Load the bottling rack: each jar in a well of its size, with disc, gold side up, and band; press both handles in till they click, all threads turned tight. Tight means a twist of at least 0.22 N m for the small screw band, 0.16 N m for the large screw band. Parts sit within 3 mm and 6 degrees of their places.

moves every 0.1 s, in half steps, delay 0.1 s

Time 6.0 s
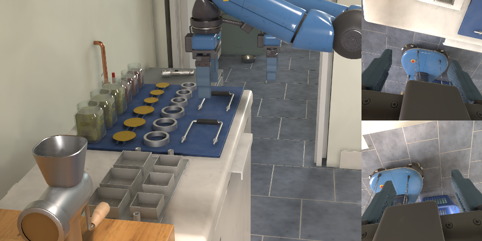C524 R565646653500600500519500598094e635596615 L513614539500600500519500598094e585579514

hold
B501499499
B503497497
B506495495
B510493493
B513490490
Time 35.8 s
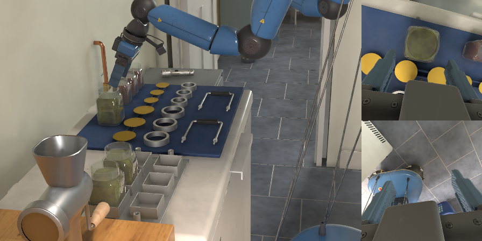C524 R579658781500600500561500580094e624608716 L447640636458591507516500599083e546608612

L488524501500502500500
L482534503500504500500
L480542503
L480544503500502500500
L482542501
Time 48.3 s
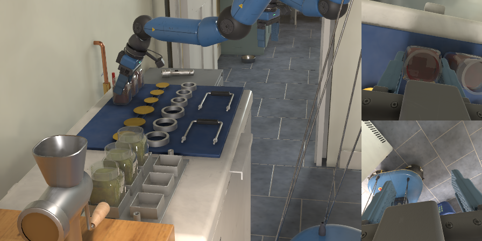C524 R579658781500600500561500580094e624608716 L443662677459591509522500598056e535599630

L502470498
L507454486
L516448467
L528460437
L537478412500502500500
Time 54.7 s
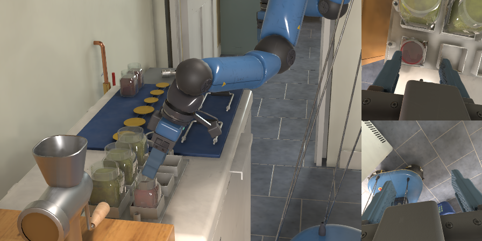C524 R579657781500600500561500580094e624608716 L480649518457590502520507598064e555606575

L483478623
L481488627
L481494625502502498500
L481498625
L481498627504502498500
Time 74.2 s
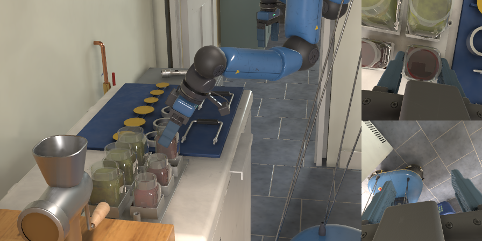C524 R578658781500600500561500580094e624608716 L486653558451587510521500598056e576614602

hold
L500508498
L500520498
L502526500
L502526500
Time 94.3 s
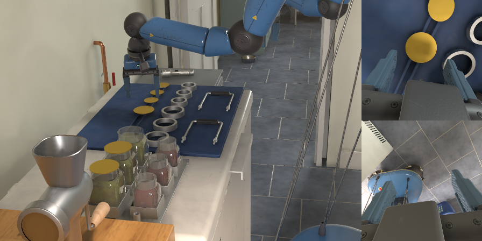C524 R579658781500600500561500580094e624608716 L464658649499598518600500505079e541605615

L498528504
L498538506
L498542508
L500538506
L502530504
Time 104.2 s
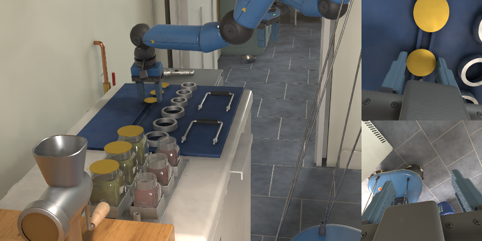C524 R579658781500600500561500580094e624608716 L468671672504598517598500479048e536601626

hold
L500500500498500500495
hold
hold
L500484498
L501468488502498500500
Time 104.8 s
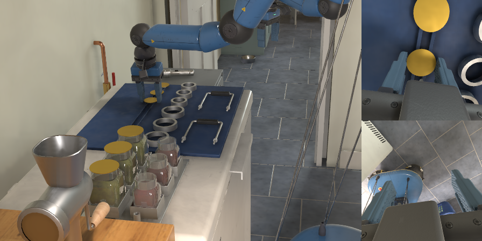C524 R579658781500600500561500580094e624608716 L468671672504599517598499479047e536601626

L502462458500492500500
L504460424500484500500
L506462398500480500500
L506468384500480500500
L507472380500480500500
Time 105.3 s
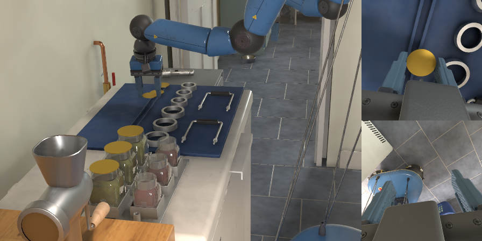C524 R579658781500600500561500580094e624608716 L469660654501598518600500491047e542606618

L505474380498478500500
L505474382498478502500
L507474380498480502500
L507474378498480502500
L505474378498478502500
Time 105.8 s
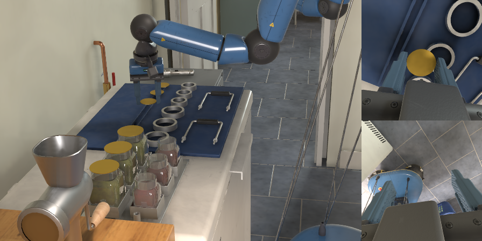C524 R579658781500600500561500580094e624608716 L471653621496598517599502511047e551610606

L507476378498476502500
L507476378498478504500
L505476378498478504500
L505478378498478504500
L505482378498478502500
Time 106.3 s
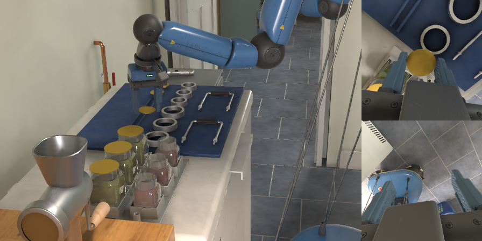C524 R579658781500600500561500580094e624608716 L472646587489598515595505532047e553610598

L507486376500476500500
L507492376500476500500
L507496376500478498500
L507498374500478496500
L507500376500476496500
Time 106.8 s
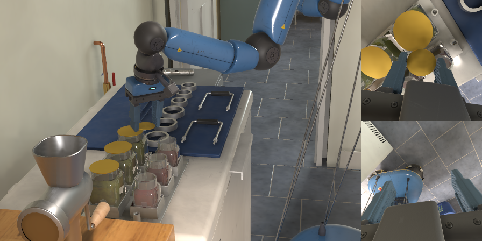C524 R579658781500600500561500580094e624608716 L474643553487598514585504552047e548607587

L509504376500476498500
L509506378500476498500
L508508384502478496500
L506510396500480496500
L504508424500484498500
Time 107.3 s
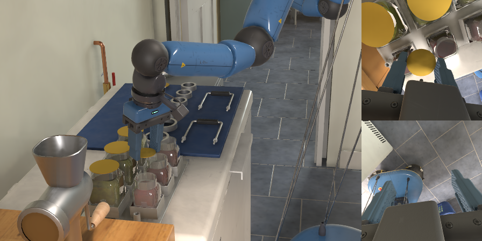C524 R579658781500600500561500580094e624608716 L476645520488598513572500569047e541599570

L503506454500488500500
L501502478
hold
hold
hold
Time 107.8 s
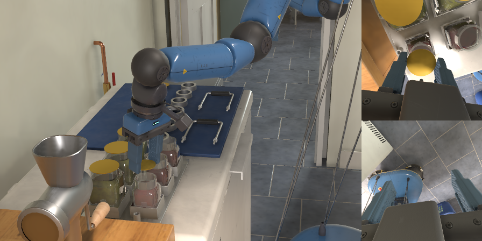C524 R579658781500600500561500580094e624608716 L477646511487598512567500574047e539594562

L500510500
L500518502
L500520502
L500520500
L502518500
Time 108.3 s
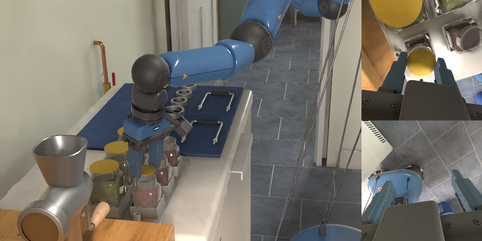C524 R578658781500600500561500580094e624608716 L477650511487598512567500574047e539594563

L502514500
L500512500
L500510500
hold
hold
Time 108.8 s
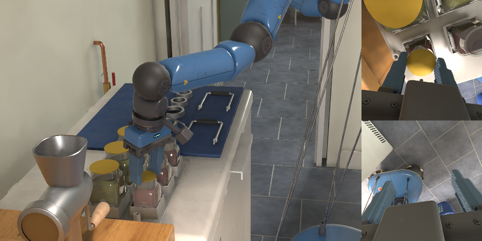C524 R579658781500600500561500580094e624608716 L477654511487598512567500574047e539594563

L500502502500500500511
hold
hold
hold
L500500500
hold
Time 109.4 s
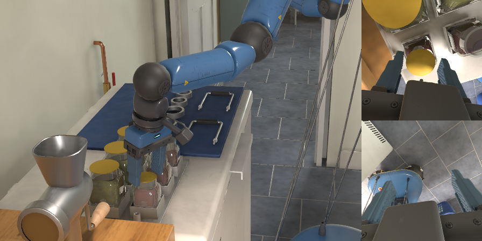C524 R579658781500600500561500580094e624608716 L477654512487598512567500574058e539595563

hold
hold
hold
L502484498
L504468502500502500503
L502464534500510500500
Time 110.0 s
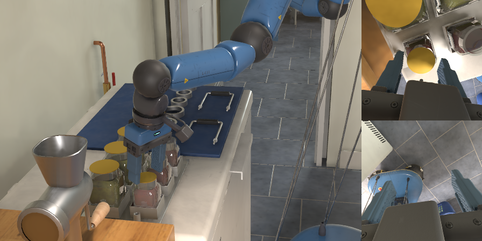C524 R578658781500600500561500580094e624608716 L477651511487598512567500574058e539595563

L500468572498518500500
L496476602496524502500
L493486620498526502500
L493494626498528502500
L493496624498528502500
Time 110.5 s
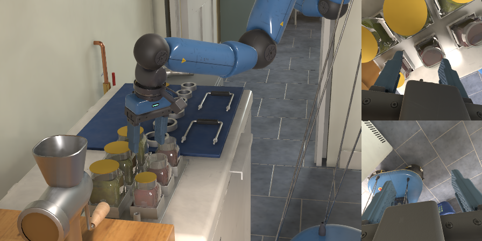C524 R579658781500600500561500580094e624608716 L476645536488599511580503559061e544603576

L493498624500526502500
L493498624500526502500
L493500626500528502500
L493504626500526500500
L495506626500526498500
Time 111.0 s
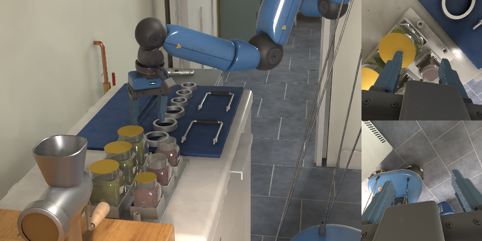C524 R579658781500600500561500580094e624608716 L474644570489599512593506537061e551609591

L495508626502526498500
L495510624504526496500
L495512624502526496500
L495512626502526496500
L495512626502526496500
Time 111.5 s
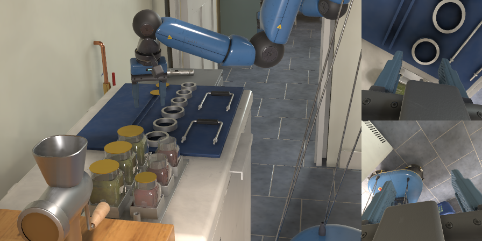C524 R579658781500600500561500580094e624608716 L473647605495599514599503513061e553610601

L495512626502526496500
L495514626502526498500
L495514624504526498500
L495512624504526498500
L497512624502526498500
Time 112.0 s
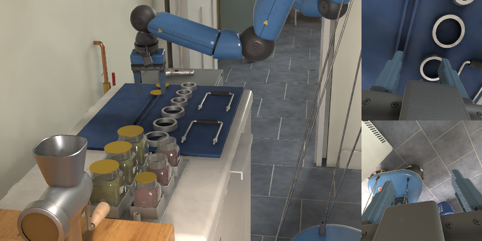C524 R579658781500600500561500580094e624608716 L472651639502599516599500488061e548609610

L497512624502524498500
L495514626502524500500
L495516624502524500500
L497518618502524500500
L498518606502522502500
